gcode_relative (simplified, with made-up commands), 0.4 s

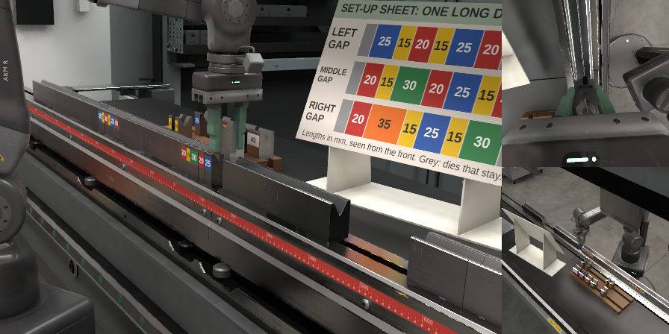R 304 -306 102, 0 0 -100, -90 44 0, 36. Base. Camera -598 -863 339, 84 47 -25, 50 -87 3

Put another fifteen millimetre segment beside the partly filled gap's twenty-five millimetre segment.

G91 G1 X-0.6 Y-0.9 Z-31.3 A0.0 B0.0 C0.0 S0.4
